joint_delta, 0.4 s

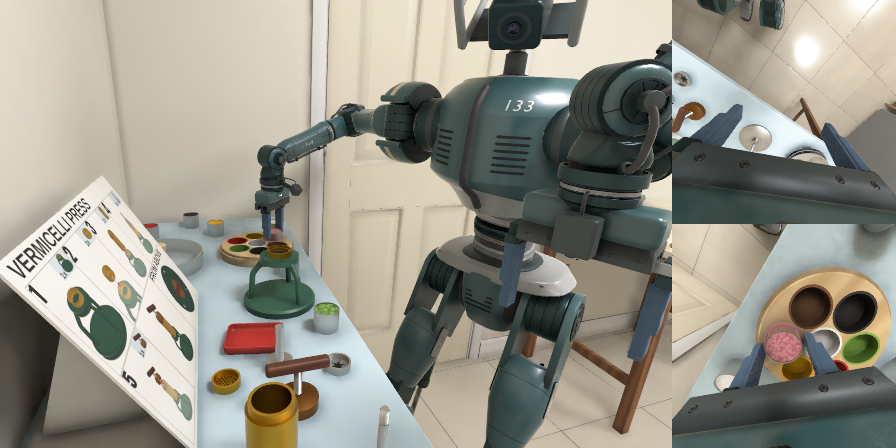R joints 94 116 -113 115 -100 73 -115, 217 -530 50, 0 0 -100, 90 44 0, 55. L joints -36 130 35 119 115 -69 48, 386 262 215, 0 0 -100, 0 100 0, 110. Torso joints 412. Base. Camera 798 358 417, -65 -70 -31, -74 67 4

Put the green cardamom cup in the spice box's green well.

R544517606568542646555509 L493501497501494508503500 T505 B500500500
